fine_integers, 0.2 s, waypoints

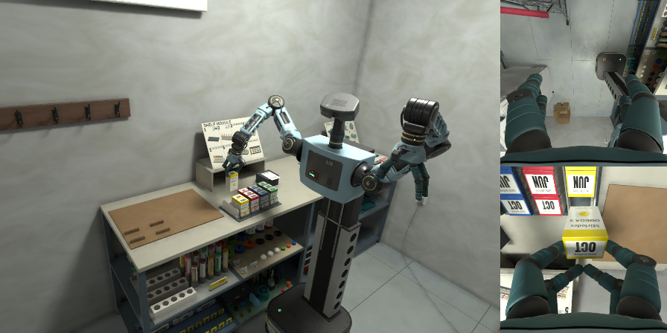R 294 -478 244, 1 -31 -95, 100 6 -1, 49, tips 19 -30 131, 19 35 131, -19 7 125, -19 -8 125. L 345 438 579, 0 0 -100, 0 -100 0, 112, tips 19 66 131, 19 -66 131, -19 -66 131, -19 66 131. Base. Camera 1213 779 969, -59 -70 -40, -78 62 6
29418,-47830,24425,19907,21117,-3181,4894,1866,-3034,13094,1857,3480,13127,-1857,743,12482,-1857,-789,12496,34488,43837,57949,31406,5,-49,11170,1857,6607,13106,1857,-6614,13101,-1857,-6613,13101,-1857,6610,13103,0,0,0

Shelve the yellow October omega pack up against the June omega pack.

29151,-47808,24386,19904,21108,-3160,3398,1866,-1232,12694,1857,673,12426,-1857,670,12449,-1857,-668,12461,34256,43842,58016,31407,6,-10,11170,1857,6607,13106,1857,-6614,13101,-1857,-6613,13101,-1857,6610,13103,-13,0,0
